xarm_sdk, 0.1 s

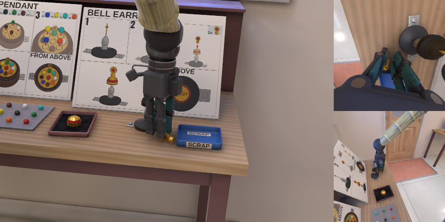R 709 -72 33, 0 0 -100, 72 70 -1, 20. Camera 454 -835 425, 31 86 -40, 95 -32 5
arm.set_servo_cartesian([708.6, -71.7, 33.3, -179.6, 0.0, 134.1])
arm.set_gripper_position(152)

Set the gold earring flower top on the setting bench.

arm.set_servo_cartesian([708.1, -70.9, 23.5, -180.1, 0.0, 134.2])
arm.set_gripper_position(0)
